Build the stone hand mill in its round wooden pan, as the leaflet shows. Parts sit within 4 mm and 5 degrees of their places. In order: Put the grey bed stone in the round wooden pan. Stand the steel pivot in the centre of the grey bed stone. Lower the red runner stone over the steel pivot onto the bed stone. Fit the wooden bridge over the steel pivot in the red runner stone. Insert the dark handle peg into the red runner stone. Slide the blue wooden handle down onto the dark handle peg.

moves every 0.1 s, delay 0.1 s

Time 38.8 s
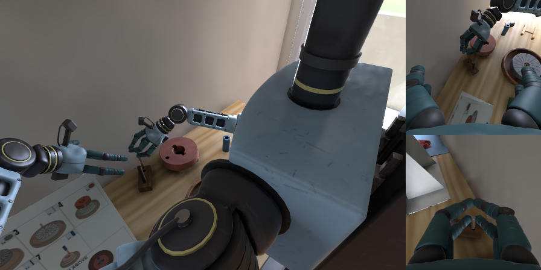C543 R433644388422556473467500594000t519494631i519507630m481511632r481489632e552620389 L425608349529569566592500461112t519584620i519415619m481415620r481584620e437570241

hold
R504499498500499501500
R508499495500497501500
R519498489500493500500
R531498483500488500500
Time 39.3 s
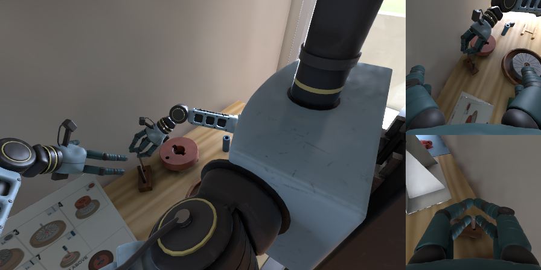C543 R435644386422555470464500593000t519494631i519507630m481511632r481489632e554620390 L425608349529569566592500461112t519584620i519415619m481415620r481584620e437570241

R544497476500483500500
R552496471500479500500
R557495467500477500500
R559495466500476500500
R559495465499475500500
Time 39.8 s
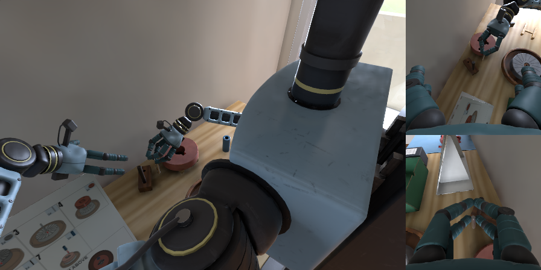C543 R454642376432556453442499582000t519494631i519507630m481511632r481489632e566621393 L425608349529569566592500461112t519584620i519415619m481415620r481584620e437570241

R559495465499475500500
R559495465499475500500
R559496465499475500500
R560496465499475500500
R559496465500475500500
